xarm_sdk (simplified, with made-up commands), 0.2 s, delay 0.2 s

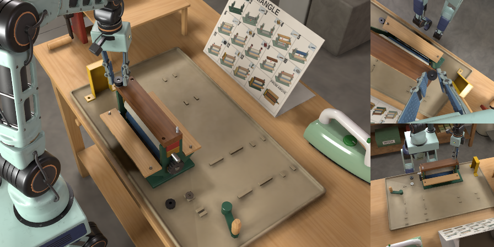R 370 211 226, 0 0 -100, -74 67 0, 29. Base. Camera -9 -695 1112, 37 55 -75, 83 -56 0
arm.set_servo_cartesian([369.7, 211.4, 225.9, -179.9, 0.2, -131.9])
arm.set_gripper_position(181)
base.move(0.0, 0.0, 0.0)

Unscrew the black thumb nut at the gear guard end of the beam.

arm.set_servo_cartesian([369.5, 211.6, 225.9, -179.9, 0.2, -98.1])
arm.set_gripper_position(129)
base.move(-0.1, 0.1, 0.0)
